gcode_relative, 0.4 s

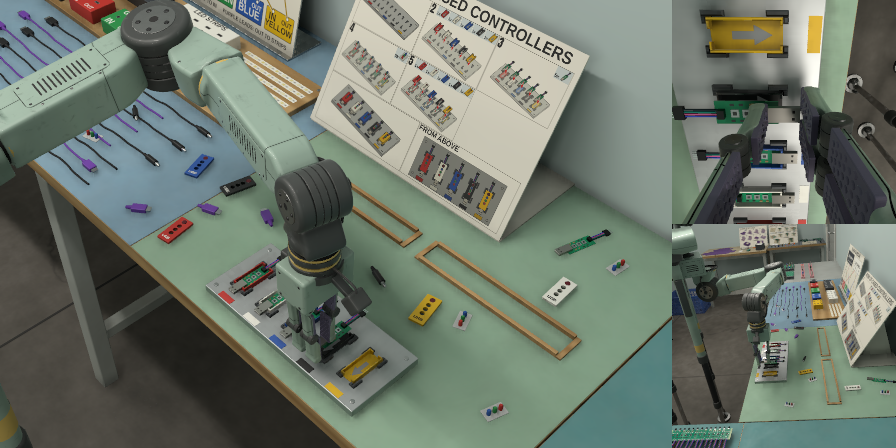R 346 -478 53, 0 0 -100, -92 40 0, 24. Base. Camera -364 -806 1006, 66 28 -69, 39 -92 0

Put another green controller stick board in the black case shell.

G91 G1 X-0.1 Y0.2 Z-2.9 A0.0 B0.0 C0.0 S20.2
